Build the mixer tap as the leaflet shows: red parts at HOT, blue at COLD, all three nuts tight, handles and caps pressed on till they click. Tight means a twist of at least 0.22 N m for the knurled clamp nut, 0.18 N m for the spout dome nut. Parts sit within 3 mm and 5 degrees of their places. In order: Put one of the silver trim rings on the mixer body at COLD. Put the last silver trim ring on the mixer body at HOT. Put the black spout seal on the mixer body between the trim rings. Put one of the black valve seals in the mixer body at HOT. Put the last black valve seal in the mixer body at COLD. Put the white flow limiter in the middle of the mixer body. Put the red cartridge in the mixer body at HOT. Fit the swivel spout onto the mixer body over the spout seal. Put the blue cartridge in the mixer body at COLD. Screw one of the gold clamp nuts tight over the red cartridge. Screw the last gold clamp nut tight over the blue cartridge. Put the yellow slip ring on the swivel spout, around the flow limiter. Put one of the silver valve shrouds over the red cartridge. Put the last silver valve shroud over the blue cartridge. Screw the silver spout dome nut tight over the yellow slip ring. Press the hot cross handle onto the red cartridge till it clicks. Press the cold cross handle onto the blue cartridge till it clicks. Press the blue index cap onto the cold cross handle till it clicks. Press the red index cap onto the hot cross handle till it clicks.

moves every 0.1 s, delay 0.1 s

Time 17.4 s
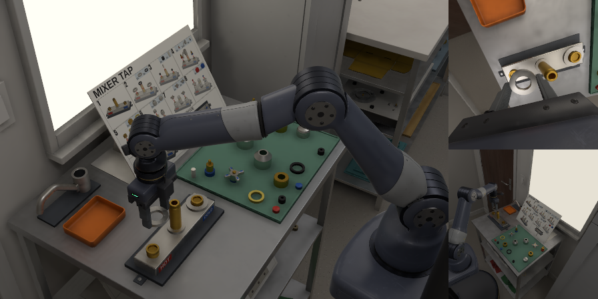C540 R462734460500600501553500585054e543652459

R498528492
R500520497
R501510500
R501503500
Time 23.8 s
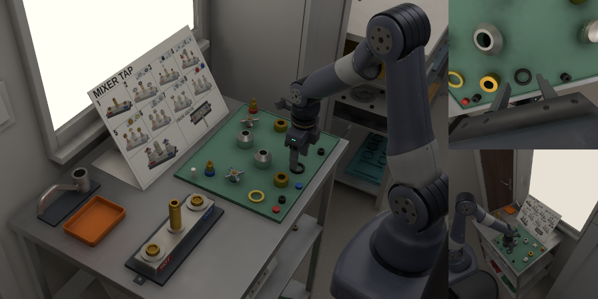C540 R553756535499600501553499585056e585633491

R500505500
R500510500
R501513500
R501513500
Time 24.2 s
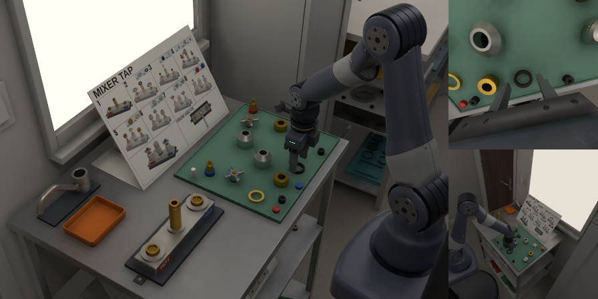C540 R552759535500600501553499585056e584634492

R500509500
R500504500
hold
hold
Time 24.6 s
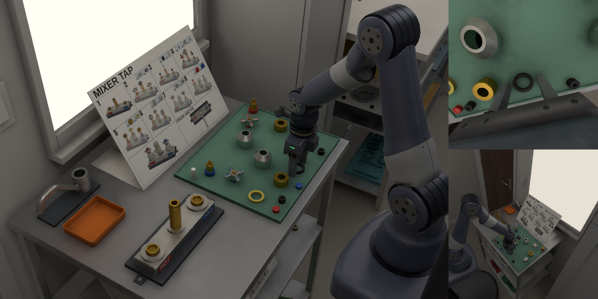C540 R552763535500600501553499585056e582636495

R501500500500500500486
hold
hold
hold
R500499499500500500495
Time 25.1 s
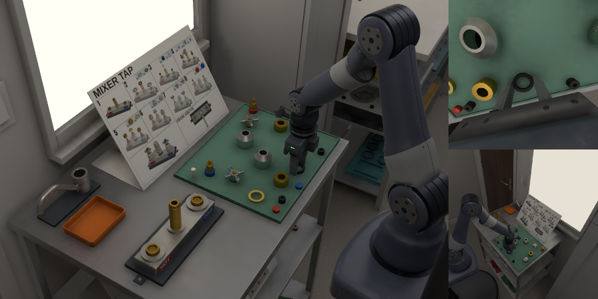C540 R553763535500600501553499585042e582636495

hold
hold
R501500500
R501500500500500500497
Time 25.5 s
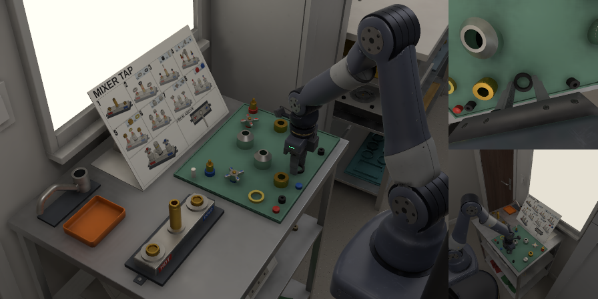C540 R552763535500600501553499585038e582636495

hold
R501500500500500500490
hold
R500500500500500500504
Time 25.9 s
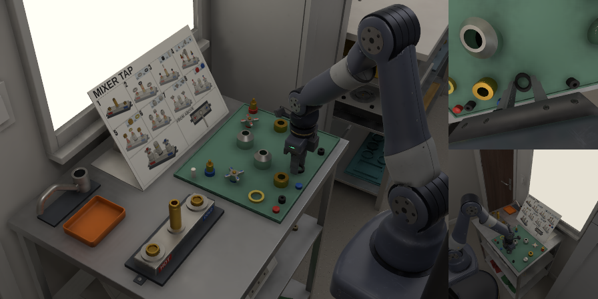C540 R553763535500600501553499585030e582636495

hold
hold
R494486495
R486473489
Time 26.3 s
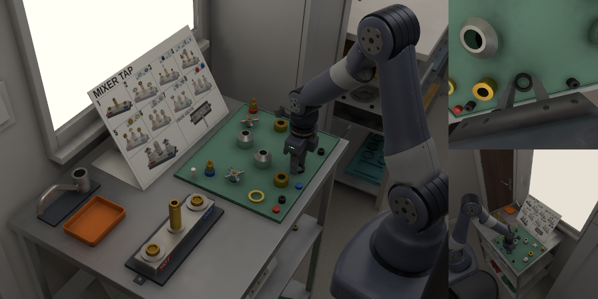C540 R552762535500600501553500585037e581636495

R473468478
R460468469
R453471463
R452476463
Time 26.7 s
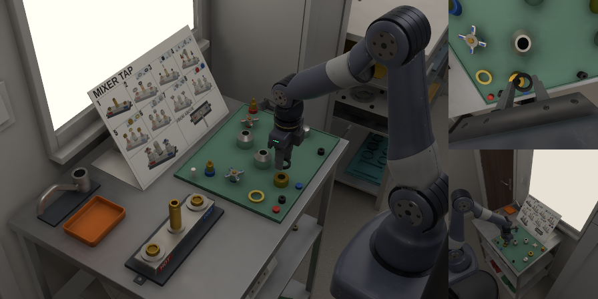C540 R535747522500600501553499585038e582631481

R451479462
R451480461
R451482461
R450483461
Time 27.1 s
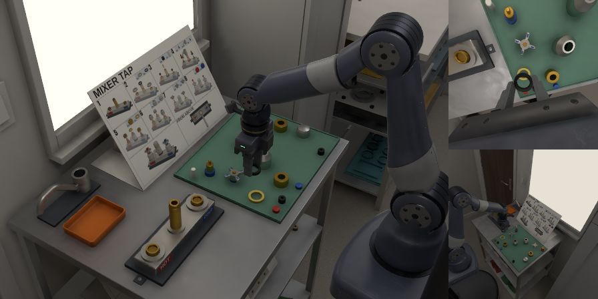C540 R514738506500600501553499585038e576632475

R449484461
R448485461
R449488461
R451490461
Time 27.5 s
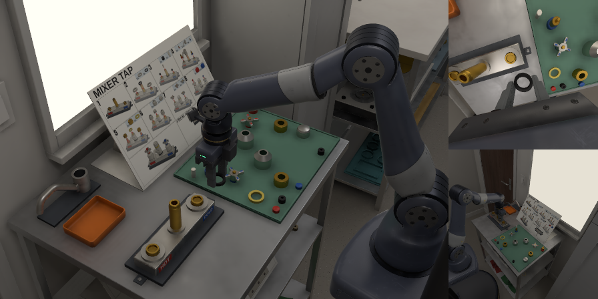C540 R494732491500600501553499585038e568635471

R456492466
R462495471
R473500479
R483504486
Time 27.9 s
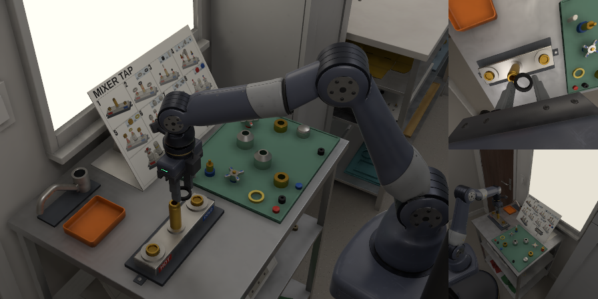C540 R475729477500600501553500585038e555642466

R492503494
hold
hold
R502499500
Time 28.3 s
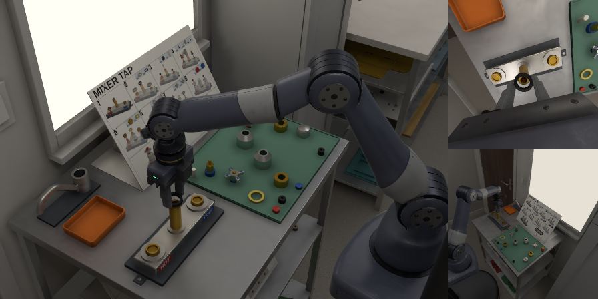C540 R472730474500600500553500585038e551644465

hold
R501501500
R502503500
R502505501
R501505501
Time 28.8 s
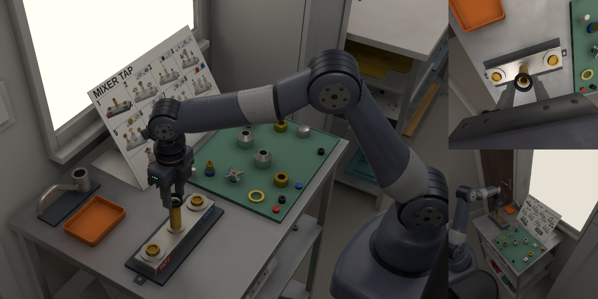C540 R472731474500600500553500585038e551644465

R501505501
R501503500
R501502500
hold
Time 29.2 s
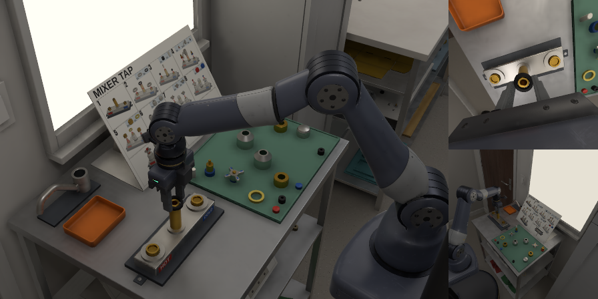C540 R472734474499600500553500585038e550645465

R502500500
R502500500
hold
R501501501
R501502501
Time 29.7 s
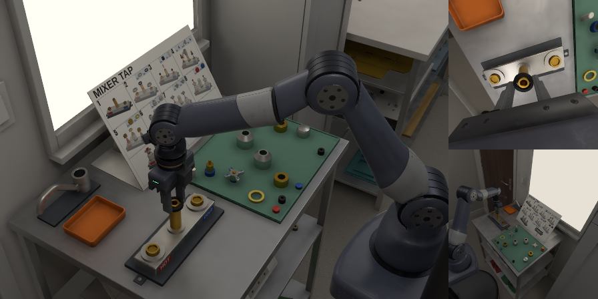C540 R472734474499600500553500585040e550645465

R502505501
R502515500
R501526500
R501529500
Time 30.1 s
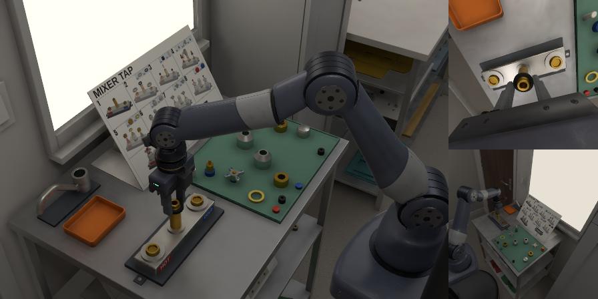C540 R472738474499600500553500585041e549646465

R502528500
R502521500
R501514500
R501509500
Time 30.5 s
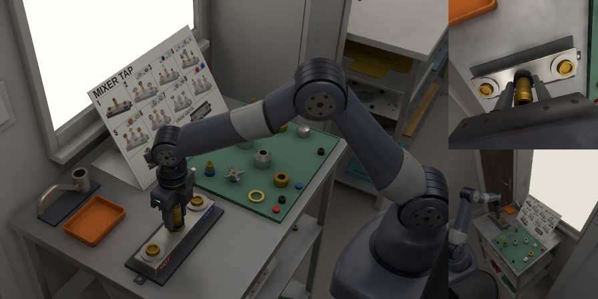C540 R472750474500600500553500585041e545650466

R501505500
R501503500
hold
hold
